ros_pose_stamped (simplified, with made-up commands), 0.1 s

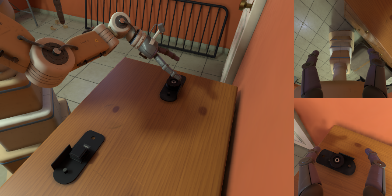R 614 -312 106, 71 -44 -55, -44 -89 14, 121, tips 0 -69 146, 0 68 147. L 282 -36 240, 0 0 -100, 0 -100 0, 126, tips 0 75 146, 0 -74 147. Camera 308 -800 509, 27 66 -70, 93 -36 1
right_pose: {position: {x: 0.6144, y: -0.3116, z: 0.1057}, orientation: {x: 0.863, y: -0.170, z: 0.445, w: 0.167}}
right_gripper: {position: 0.1210}
right_thumb: {thumb_x: 0.0000, thumb_y: -0.0691, thumb_z: 0.1462}
right_index: {index_x: 0.0000, index_y: 0.0685, index_z: 0.1466}
left_pose: {position: {x: 0.2820, y: -0.0364, z: 0.2400}, orientation: {x: -1.000, y: 0.000, z: 0.001, w: 0.001}}
left_gripper: {position: 0.1261}
left_thumb: {thumb_x: 0.0000, thumb_y: 0.0746, thumb_z: 0.1460}
left_index: {index_x: 0.0000, index_y: -0.0740, index_z: 0.1466}

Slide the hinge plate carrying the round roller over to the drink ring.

right_pose: {position: {x: 0.6196, y: -0.3097, z: 0.1047}, orientation: {x: 0.862, y: -0.166, z: 0.449, w: 0.165}}
right_gripper: {position: 0.1204}
right_thumb: {thumb_x: 0.0000, thumb_y: -0.0688, thumb_z: 0.1458}
right_index: {index_x: 0.0000, index_y: 0.0678, index_z: 0.1467}
left_pose: {position: {x: 0.2821, y: -0.0366, z: 0.2400}, orientation: {x: -1.000, y: 0.000, z: 0.001, w: 0.001}}
